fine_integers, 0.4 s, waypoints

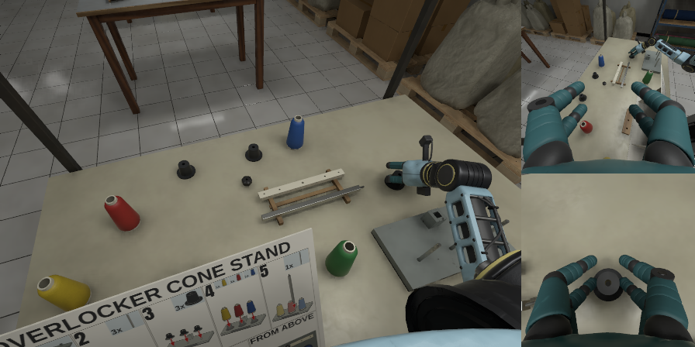R 422 -557 41, 65 -21 -73, -30 -95 0, 28, tips 19 -22 131, 19 22 131, -19 24 131, -19 -24 131. L 408 182 438, 28 -82 -49, -95 -31 -3, 62, tips 19 39 131, 19 -39 131, -19 -39 131, -19 39 131. Base. Camera 124 -27 602, 59 -22 -78, -35 -94 0
42199,-55661,4137,27902,-4333,10950,2847,1851,-2232,13086,1857,2235,13121,-1857,2374,13116,-1857,-2362,13122,40842,18174,43783,18577,-13746,11115,6190,1856,3879,13127,1857,-3931,13065,-1857,-3931,13065,-1857,3933,13065,0,0,0

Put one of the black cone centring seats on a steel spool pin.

42111,-55718,5129,27903,-4334,10950,2854,1851,-2203,13119,1857,2276,13130,-1857,2073,13011,-1857,-2108,13122,40839,18173,43785,18568,-13736,11122,6210,1856,3889,13125,1857,-4001,13144,-1857,-4001,13144,-1857,4002,13144,-1,3,1
